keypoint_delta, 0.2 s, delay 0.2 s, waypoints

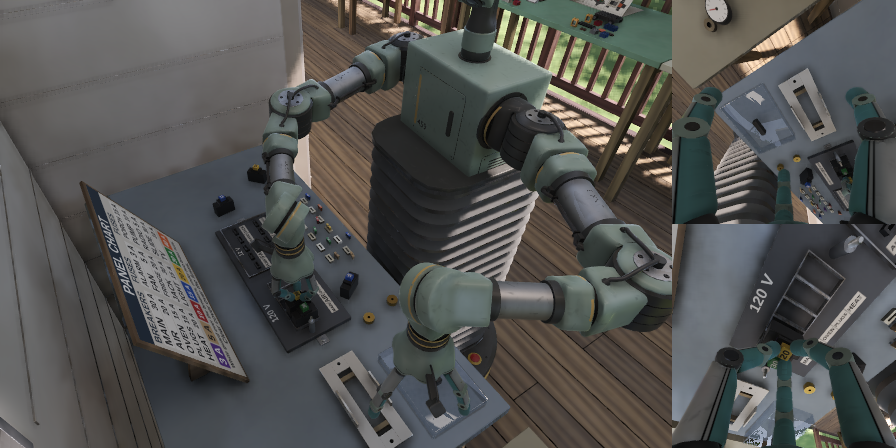R -93 813 624, 2 100 2, 84 -3 54, 15, tips 0 -13 146, 14 9 146, -14 8 146. L 126 703 352, 0 100 0, -85 0 -52, 142, tips 0 82 147, 71 -41 147, -71 -41 147. Base. Camera 901, 0 69 72, 100 1 0

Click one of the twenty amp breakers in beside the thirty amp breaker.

R501498501511499508487500493t501503499i486495493m512497495 L501499501499500500499501500 B500500500
